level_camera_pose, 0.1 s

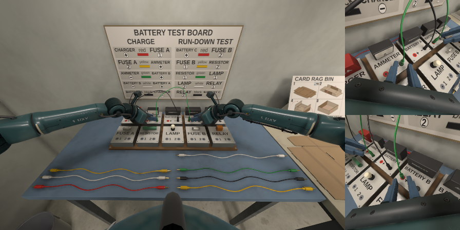R 116 388 469, -58 64 50, 65 1 76, 25. L -105 385 470, 54 66 52, 69 0 -72, 24. Base. Head 0 38. Camera 471, 0 62 79, 100 0 0
R529597367442564550565501576025 L474596368554566552569500428024 B500500500 E500500

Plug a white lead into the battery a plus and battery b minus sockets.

R535591365446570546563498578025 L473590365551571549566505425024 E500499
